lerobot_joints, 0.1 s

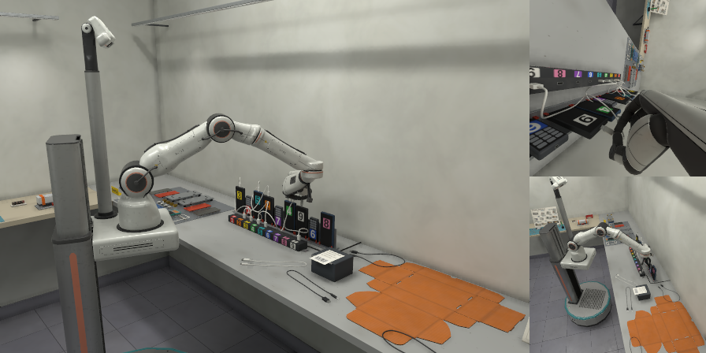R joints 6 54 67 -94 -88 17, 798 143 969, 62 50 -60, -69 71 -12, 0, tips 24 57 155, 27 74 157, 9 64 90, -15 60 80, -31 59 73. Torso joints 577. Base. Camera -27 -1579 1538, 34 91 -24, 94 -35 -1
{"j1.pos": 6.0, "j2.pos": 54.3, "j3.pos": 67.3, "j4.pos": -93.8, "j5.pos": -87.5, "j6.pos": 16.9, "grip.pos": 0, "thumb_x.pos": 24.1, "thumb_y.pos": 56.7, "thumb_z.pos": 155.2, "index_x.pos": 27.0, "index_y.pos": 74.3, "index_z.pos": 157.0, "middle_x.pos": 9.1, "middle_y.pos": 63.5, "middle_z.pos": 89.5, "ring_x.pos": -14.5, "ring_y.pos": 60.3, "ring_z.pos": 79.9, "little_x.pos": -30.9, "little_y.pos": 59.1, "little_z.pos": 72.7, "t1.pos": 577.5, "forward.pos": 0.0, "left.pos": 0.0, "turn_left.pos": 0.0}

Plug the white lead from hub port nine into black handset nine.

{"j1.pos": 8.0, "j2.pos": 53.4, "j3.pos": 72.9, "j4.pos": -87.1, "j5.pos": -87.9, "j6.pos": 4.4, "grip.pos": 0, "thumb_x.pos": 25.4, "thumb_y.pos": 66.2, "thumb_z.pos": 150.4, "index_x.pos": 28.5, "index_y.pos": 65.2, "index_z.pos": 151.7, "middle_x.pos": 9.1, "middle_y.pos": 63.6, "middle_z.pos": 89.4, "ring_x.pos": -14.9, "ring_y.pos": 60.7, "ring_z.pos": 79.4, "little_x.pos": -30.1, "little_y.pos": 58.7, "little_z.pos": 73.3, "t1.pos": 577.4, "forward.pos": 0.0, "left.pos": 0.0, "turn_left.pos": 0.0}
